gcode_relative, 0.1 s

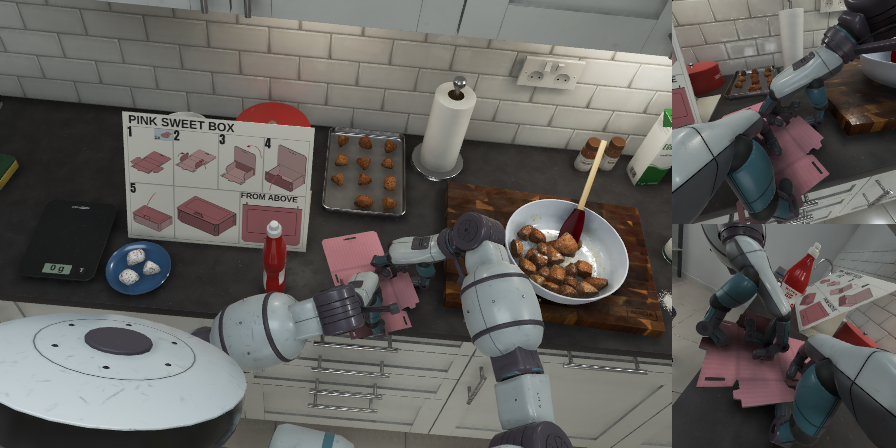R 696 -284 911, 1 8 -100, 9 99 8, 25, tips 24 27 133, 25 90 135, 8 54 93. L 593 -255 913, 4 -41 -91, -97 -22 6, 25, tips 24 -26 134, 25 -89 135, 8 -54 93. Camera -104 -209 2121, 60 7 -79, 20 -98 7

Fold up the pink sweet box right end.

T1 G91 G1 X0.0 Y-0.1 Z0.0 A0.0 B0.0 C0.0 S24.6
T2 G91 G1 X0.0 Y-0.1 Z0.0 A0.0 B0.0 C0.0 S28.7
T2 M100 (index) -0.1 -0.9 -0.3
